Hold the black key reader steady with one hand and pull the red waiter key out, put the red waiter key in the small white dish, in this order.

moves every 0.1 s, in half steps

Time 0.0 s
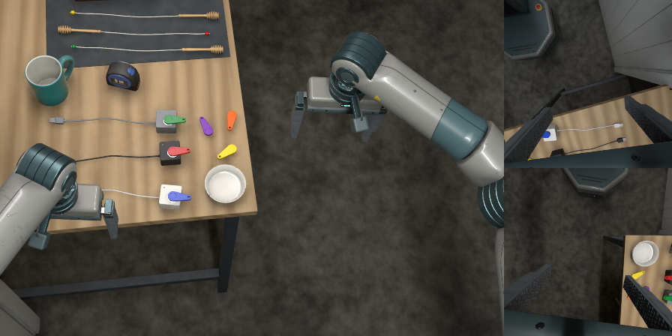C566 R556803404500600500400500501128e623754354 L439808352500600500400500501128e410728273

R502498496 L502498496
R504502497 L502502496
R504516497e493518501 L502514496e502516505
R504534497e494536499 L503532499e503534508
R501552498e493554501 L503550499e501550507
R501560498e495560502 L503560499e501556507
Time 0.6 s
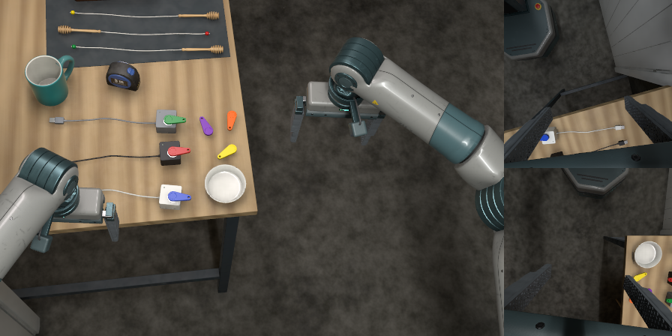C566 R557808403500600500400500501128e624759354 L439813352500600500400500501128e410732273

R501560498e495562502 L501560498e501556507
R504558497e496560500 L502558496e502556505
R504554497e496558500 L502554496e502556505
R504552497e494556499 L504550497e502554505
R502548496e493554501 L503546499e502552505
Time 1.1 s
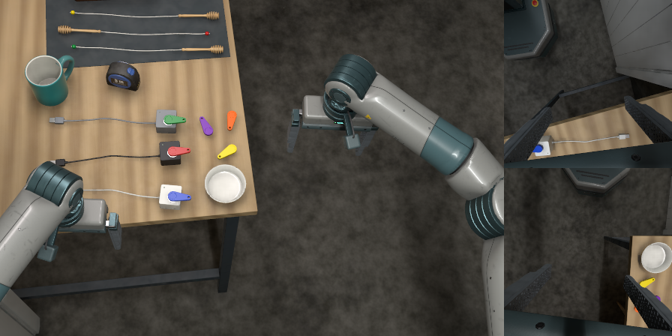C566 R556820404500600500400500501128e624771354 L439825352500600500400500501128e410744273

R502538496e491548500 L503538499e503546504
Le503532504
L502508496
hold
hold
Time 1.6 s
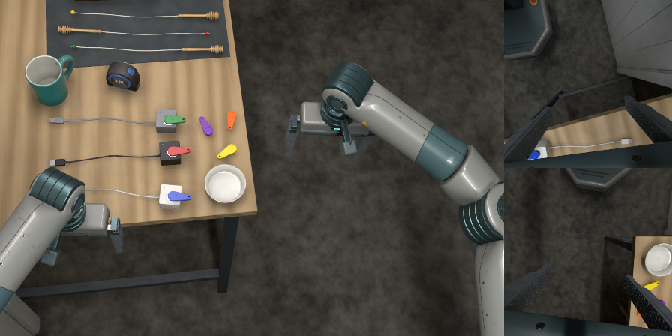C566 R556825403500600500400500501128e623777354 L439830353500600500400500501128e410750273

R503500499
hold
hold
R490500498498506504460 L507496508500506500460
R478500501497514505460 L515496520503512499460
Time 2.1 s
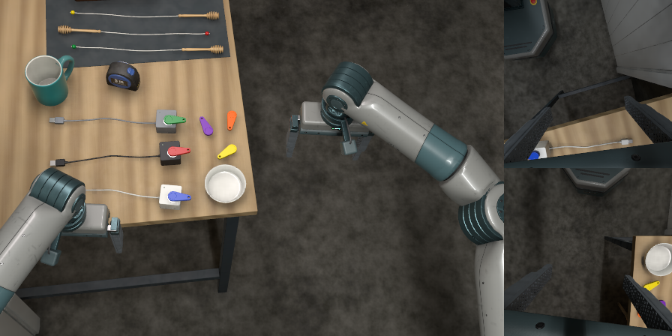C566 R556825404500600500400500502110e623777354 L439830353500600500400500502128e410750273

R457502502493526510460 L526496543503524499460
R440504505491536514460 L537496562504534497460
R429504506489542515460 L545494574504540495500
R426504507488546516471 L549494578506544496500
R423502508488546516500 L549492580506544496500
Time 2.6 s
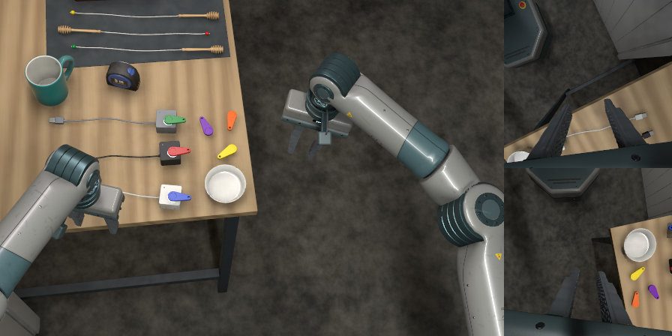C566 R544826405491599494404493526026e613778353 L446830365502600501403502524058e416746285

R421502507490546517500 L549492580506544496500
R421502507490546517500 L549492580506544496500
R423504508490546517500 L549494580507544494500
R424502511490546517500 L549494580507546494500
R422502510490546517500 L549494580507546494500
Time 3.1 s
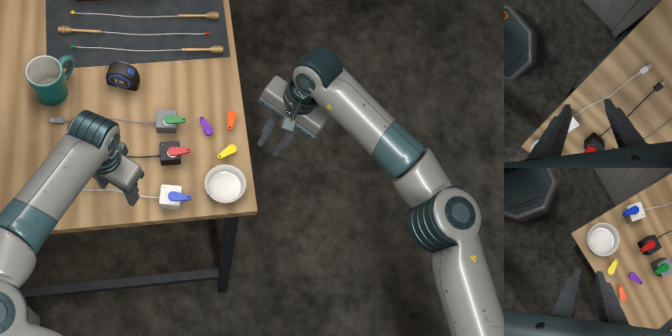C566 R528827408476597491419486557026e600780351 L455829382506600503416503554058e424745300

R422502510490546517500 L549494578506544496500
R425504509487546518500 L548496576506544496500
R427506510489546519500 L547500573506544496500
R430510509490546517500 L545504570506544496500
R434514509490546517500 L543510564506544496500
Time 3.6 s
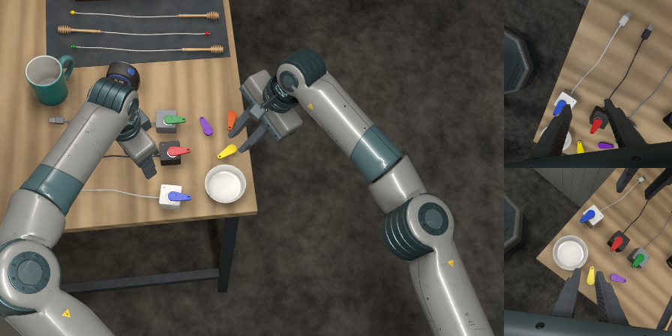C566 R512829410462592493444483581026e589782348 L465829398510599504437503578058e434748314

R438518506488546516500 L542514562506544496500
R442524506488546516500 L538522555506544496500
R446528506490546517500 L535530547506544496500
R453534507490546517500 L530540539504544495500
R458540505489546519500 L527546532504544495500
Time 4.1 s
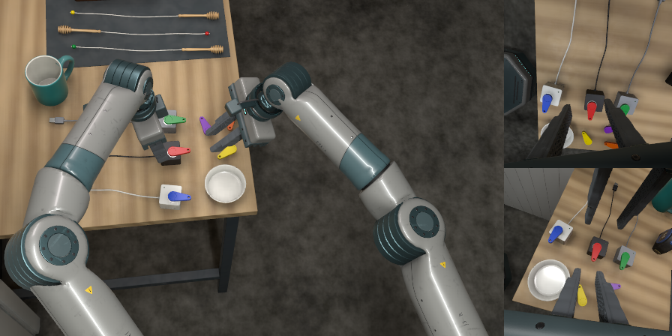C566 R499834413451587500476486596026e588788349 L472834410514599503465502594058e441754326

R466540502490542517500 L522548524504540495500
R471540500491538515500 L517546515506534496500
R483532499492528512500 L511538505505524498500
R488522497494520508500 L506528501503516499500
R496512498 L504514497503508499500
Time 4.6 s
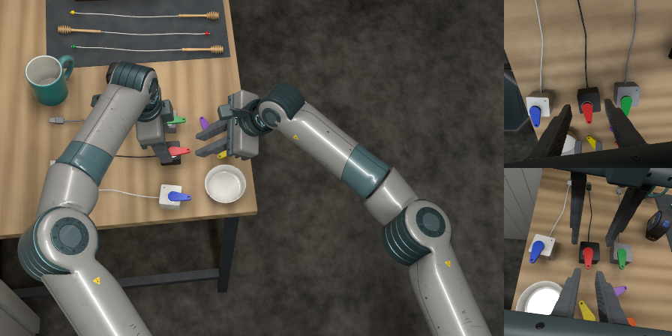C566 R493842413444582507501492600026e594796351 L475843413517599502487500599058e442761330

L503506499
hold
hold
hold
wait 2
R503496495 L503496495
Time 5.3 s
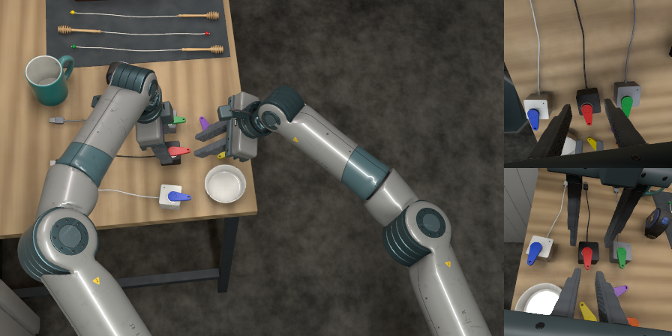C566 R493843414443582508503493600026e594797351 L475844413518598502489500599058e442762330

R505494494 L504494495
L504494495
R505496494
hold
hold
hold
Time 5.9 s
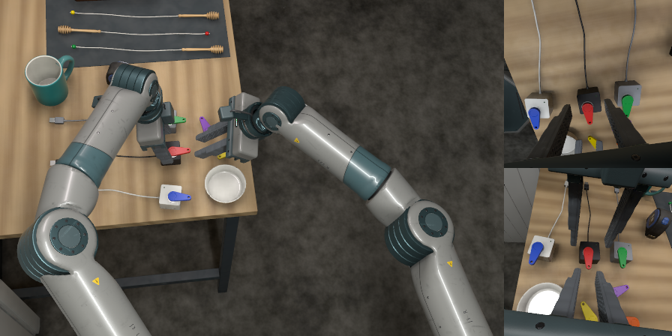C566 R493843413443582508503493600026e595797351 L476844413518598502489500599058e442761330

L498512499
L497530501
L501548503e513524519
L506556501e519514520
L509548500e523508522
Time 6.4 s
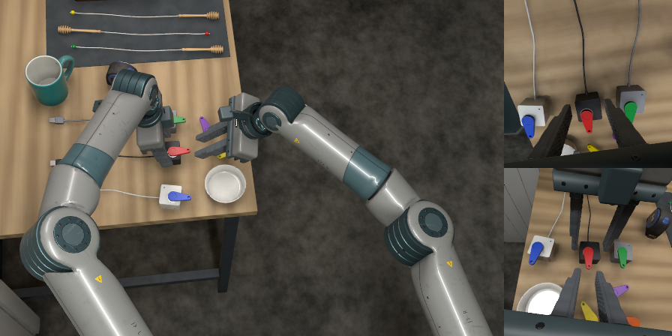C566 R493843413443582508503493600026e595797351 L475851414518598502489500599058e443764331

L508534497e518506517
L505518498500500500500
hold
hold
hold
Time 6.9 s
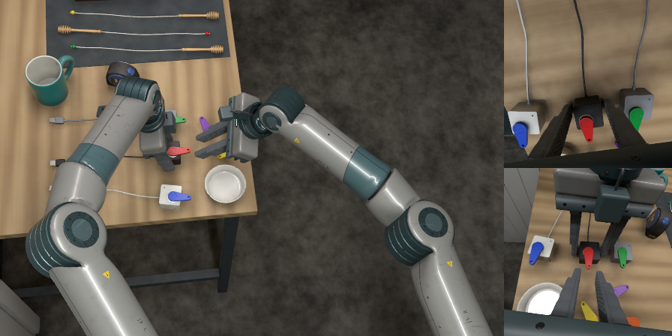C566 R493843413443582508503493600026e595797351 L476856414518598502489500599058e445764333

hold
R494506499502500501500 L504496497500500500460
R483516503 L502496496500500500460
R474530503502498501500 L502498496500500500460
R470538499 L501498498500500500490
R475536497 L501498498500500500490
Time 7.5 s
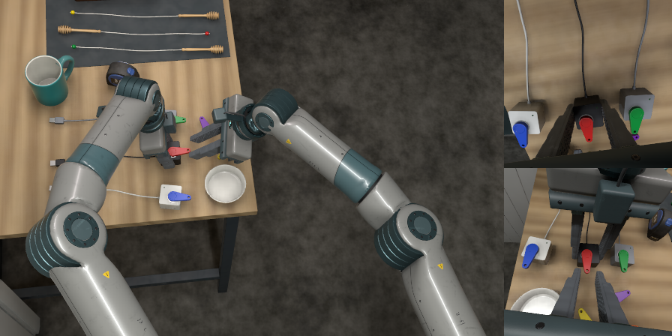C566 R489847414443582508502492600026e590799349 L476855414518598502489500599044e445764333

R484528497 L504498497500500500490
R493514497 L504498497
hold
hold
hold
hold
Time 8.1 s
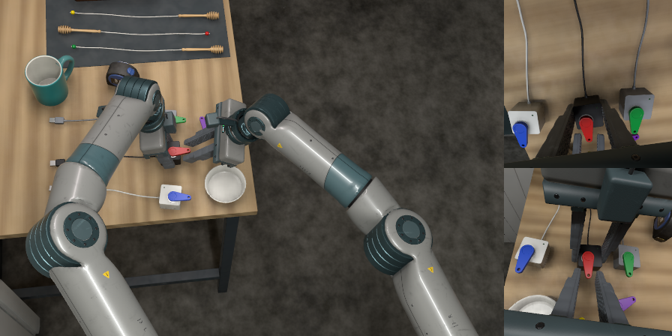C566 R487851414443582508502492600026e586801348 L476855414518598502489500599044e445764333

hold
R502498496500500500474
hold
hold
R504496497
R504492497
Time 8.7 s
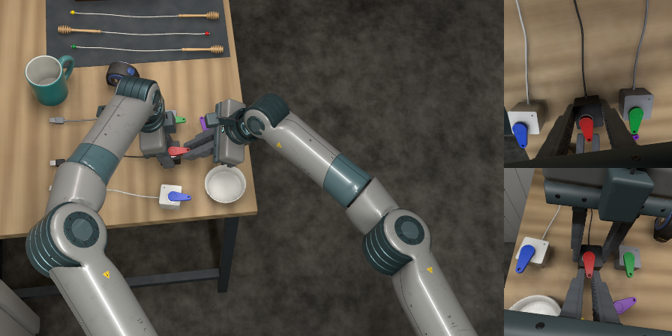C566 R487851414443582507502492600013e585800348 L476855414518598502489500599044e445764333

R505484498
R505472498
R504458497
R504458495
R503466495
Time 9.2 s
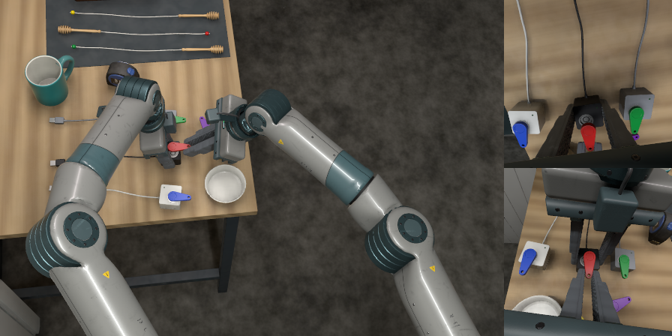C566 R487846414443582508502492600013e586797348 L476855414518598502489500599044e445764333

R503478495
R502486496
hold
hold
hold
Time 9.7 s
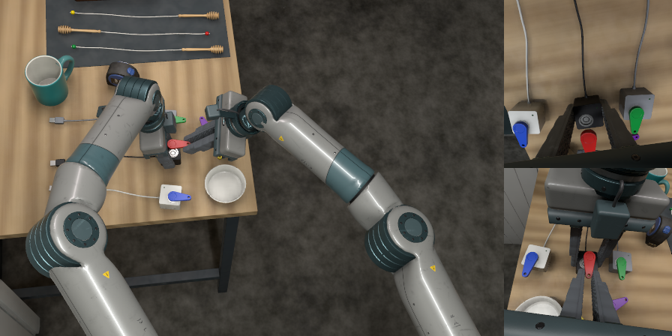C566 R487843414443582508502492600013e585796348 L476855414518598502489500599044e445764333

R515494487501500498500 L501498498499500502514
R528492478501500494500
R554490461501500489500
R574492446501500485500 L504494497
R589498433501500483500 L500478496
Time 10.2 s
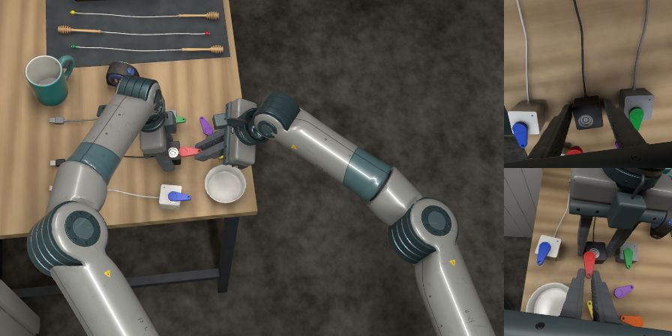C566 R495842408448585510502490599013e597796352 L476855414517599501489501599058e445764333

R593504429500498480500 L495458496
R584510433500498480500 L488426497
R570512445500498482500 L484402497
R552512460 L484402497
R537508473499500493500 L486418496
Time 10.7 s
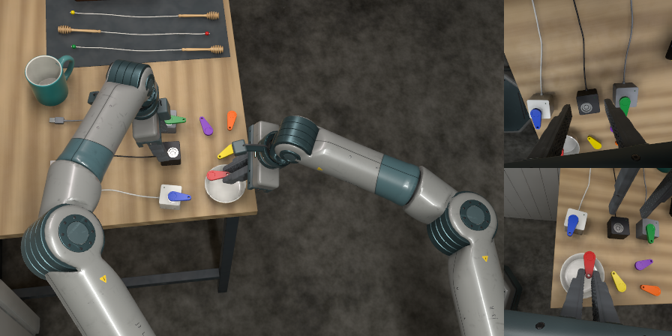C566 R509844397458590510501489599013e614794355 L473840414517598501489500599058e445758330

R523504484498500495500 L493448497500500500500
hold
hold
hold
hold
hold
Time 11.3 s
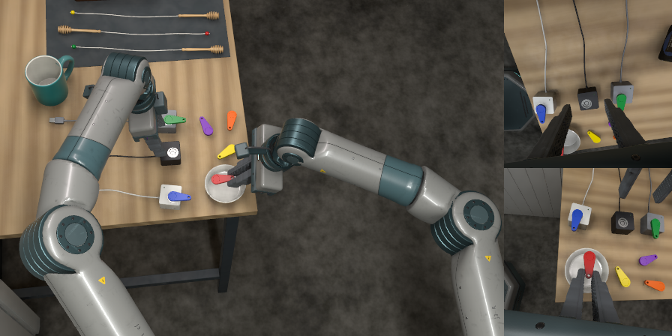C566 R511845396460591509500490600013e616793355 L473836414517598501489501599058e445756329

R501510498
R500524500502500501500
R497538501
R499544502
R500538500
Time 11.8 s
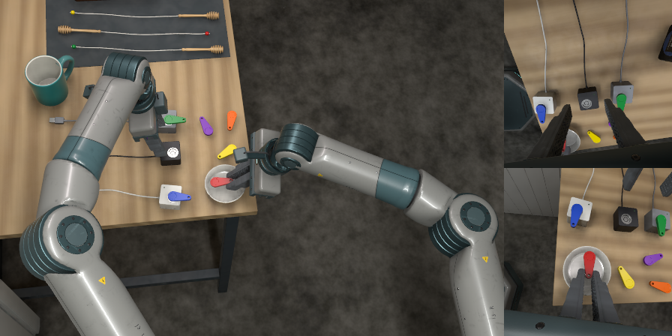C566 R511850396459591510500489599013e616797355 L473836414517598501489501599058e445756329

R501530498
R501516498
hold
hold
hold
R504498497500500500510
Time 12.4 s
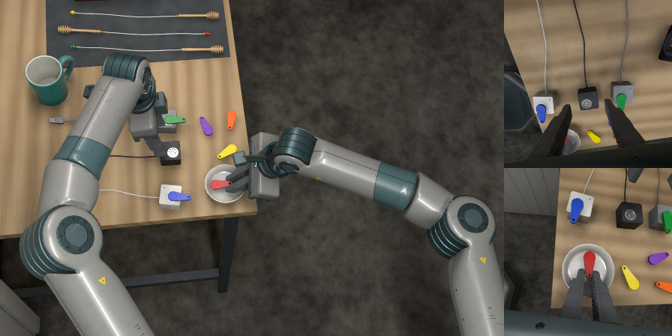C566 R510854396459591510500489599013e616799355 L473836414517598501489501599058e445756329

hold
hold
hold
R501494498
R501478498
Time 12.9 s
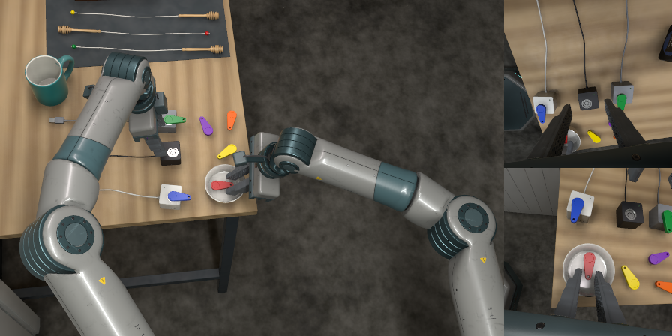C566 R511854396459591510500489599023e616799355 L473836414517598501489501599058e445756329

R504456497
R509422495
R513396495
R516396494
R514412493
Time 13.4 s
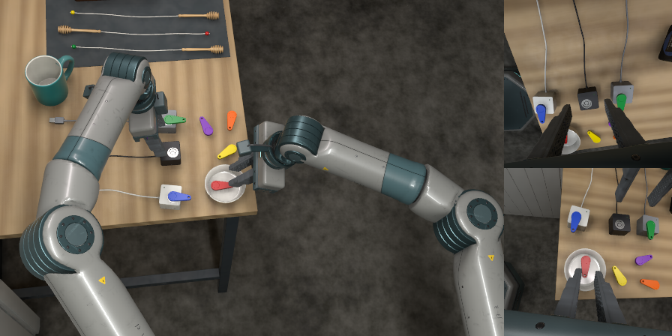C566 R512840396459591510500489599023e617790355 L473836414517598501489501599058e445756329

R511446494
hold
hold
hold
hold
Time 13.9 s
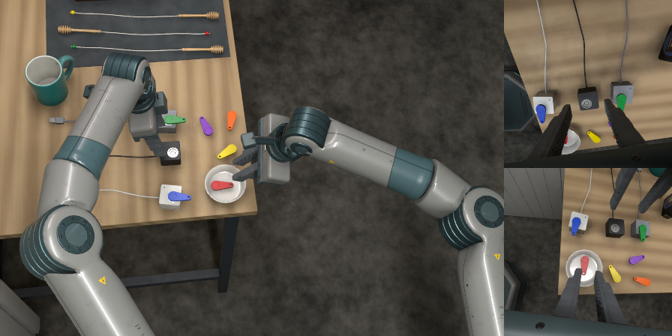C566 R513833396459591510500489599023e617787355 L472836414517598501489501599058e445756329

hold
hold
hold
hold
hold
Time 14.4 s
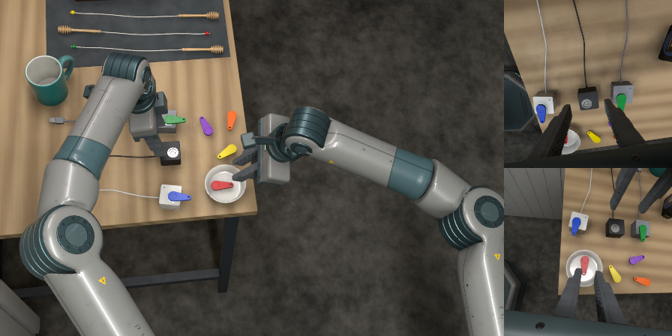C566 R513833396459591510500489599023e617787355 L473836414517598501489501599058e445756329

hold
hold
hold
hold
hold
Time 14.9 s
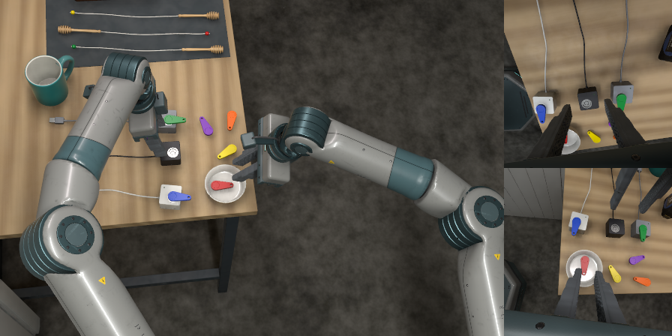C566 R513833396459591510500489599023e617787355 L473836414517598501489501599058e445756329

hold
hold
hold
hold
hold
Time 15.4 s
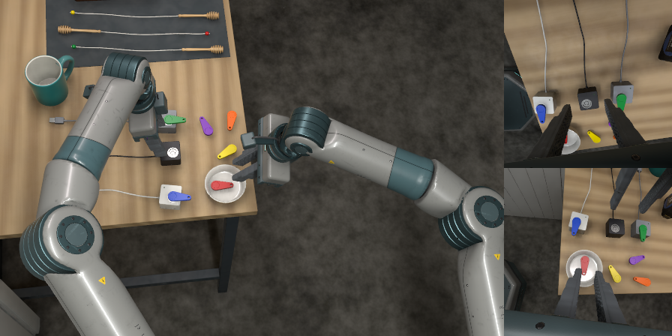C566 R513833396459591510500489599023e617787355 L473836414517598501489501599058e445756329

done
